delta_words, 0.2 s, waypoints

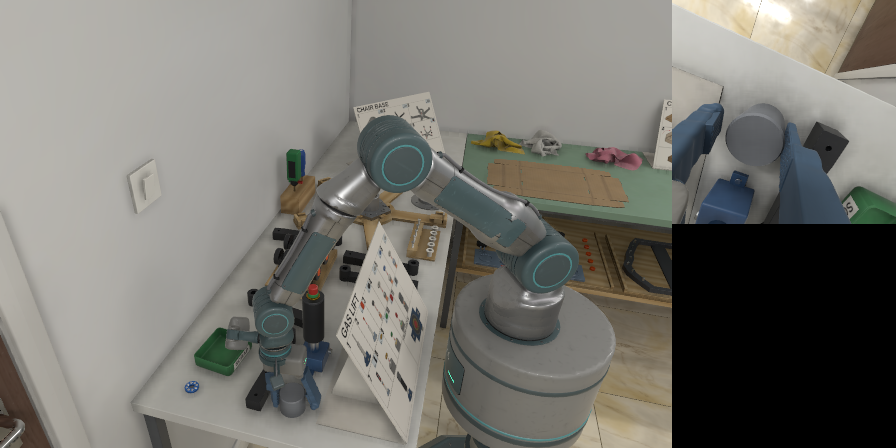R -112 885 735, 0 100 0, -99 0 17, 70. Base. Camera 908, 1 52 86, 100 -1 0

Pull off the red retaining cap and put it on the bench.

R left 2 up 25 away 1 tipaway 0 B500500500
